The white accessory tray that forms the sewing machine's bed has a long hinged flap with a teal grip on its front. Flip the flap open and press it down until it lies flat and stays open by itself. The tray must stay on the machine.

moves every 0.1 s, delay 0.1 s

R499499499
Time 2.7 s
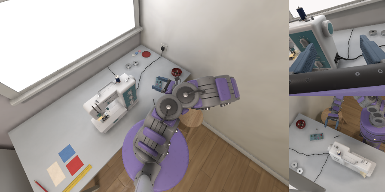C559 R516667382412507547548510587094e586612324 E445559

E510506
E531520
E553535
E560540
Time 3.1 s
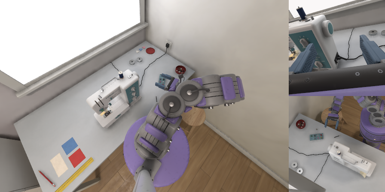C562 R526666381416507553554510584094e592611319 E449561

E545530
hold
hold
hold
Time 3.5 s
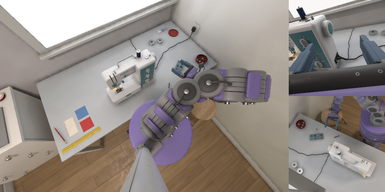C569 R552665375427507568568510573094e605610301 E460569

hold
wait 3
B497504501
B492511504
B486520508
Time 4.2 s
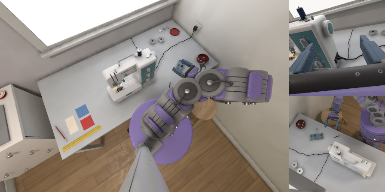C569 R553665374427507568568510572094e605610300 E460569

B481529511
B476536514
B471542517
B467547519
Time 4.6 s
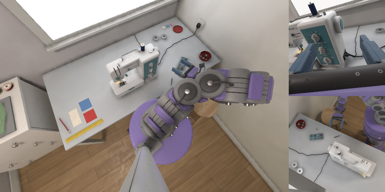C569 R551665373427507568568510572094e603610296 E460569

B464550520
B462553521
B461554521
B460554522
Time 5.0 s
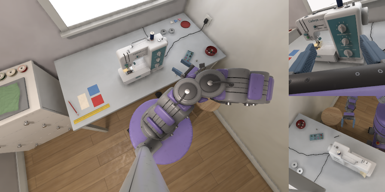C569 R552664373427507568568509572094e605610299 E460569

B462553521
B464551520
B467547518
B471541516
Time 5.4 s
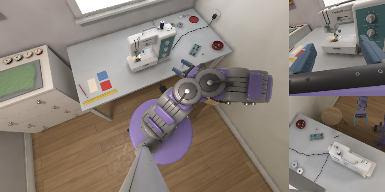C569 R553664374427507568568510572094e606610301 E460569

B476534514
R501500502 B481527511
B486520508
B492512504
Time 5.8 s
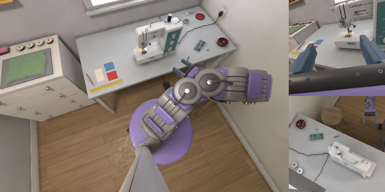C569 R554664375427507568568509572094e607610303 E460569

hold
hold
hold
hold
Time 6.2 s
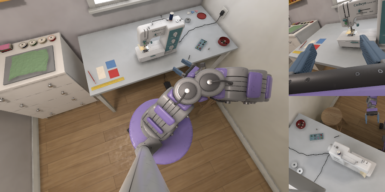C569 R554664375427507568569510572094e607610302 E460569

hold
hold
R497499511500502499469
R496500526500505499500
